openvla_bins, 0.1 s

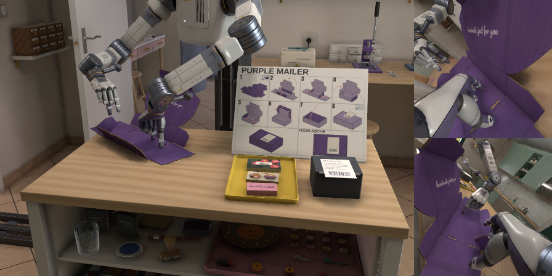R -347 -103 1610, 22 98 5, 49 -7 -87, 61, tips 15 -5 124, 15 99 126, 6 44 75, -10 40 66, -22 39 60. L -175 9 1503, 1 94 34, 44 30 -85, 43, tips 15 -8 124, 16 -90 125, 6 -43 73, -10 -41 64, -21 -39 59. Base. Camera 541, -1 -94 -34

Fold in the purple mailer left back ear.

131 125 145 131 122 138 162 128 128 128 128 128 128 128 128 128 128 128 128 128 128 128 128 128 128 128 128 128 129 128 128 128 128 128 128 128 128 128 128 128 128 128 128 128 128 128 128
